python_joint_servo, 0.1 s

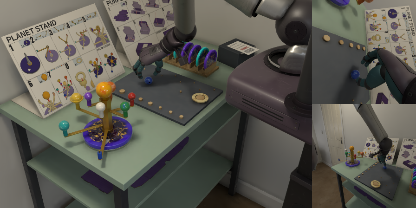R joints -16 70 -33 97 -55 -53 8, 608 -3 67, 37 -19 -91, 49 87 2, 42, tips 15 18 124, 24 75 126, 6 75 125, -9 40 66, -21 39 60. Torso joints 863. Base. Camera -308 833 764, 60 -57 -56, -69 -72 0
arm.servo_j([-0.284, 1.216, -0.568, 1.694, -0.955, -0.919, 0.148])
arm.gripper.move(0.042)
arm.move_thumb(0.015, 0.018, 0.124)
arm.move_index(0.024, 0.075, 0.126)
arm.move_middle(0.006, 0.075, 0.125)
arm.move_ring(-0.009, 0.040, 0.066)
arm.move_little(-0.021, 0.039, 0.060)
torso.move(0.863)
base.move(0.000, 0.000, 0.000)

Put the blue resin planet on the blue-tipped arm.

arm.servo_j([-0.157, 1.267, -0.592, 1.395, -1.486, -1.046, 0.791])
arm.move_middle(0.006, 0.076, 0.125)
arm.move_ring(-0.009, 0.040, 0.065)
